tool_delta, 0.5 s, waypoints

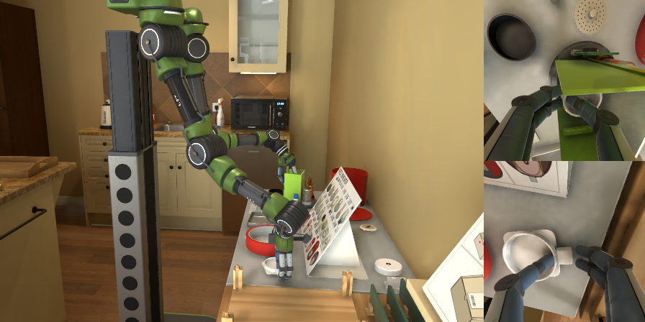R 128 631 1169, -2 99 10, 17 11 -98, 32, tips 0 -25 146, 12 24 147, -12 24 147. L 233 558 1909, 12 99 -8, 89 -14 -43, 0, tips 0 9 146, 12 -8 146, -12 -8 147. Base. Camera 656, 0 23 97, 100 -1 0

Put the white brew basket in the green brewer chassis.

R500500500500500500479t500506499i500495499m500494499 L500500501500500500506t500503499i500497500m500496500 B500500500
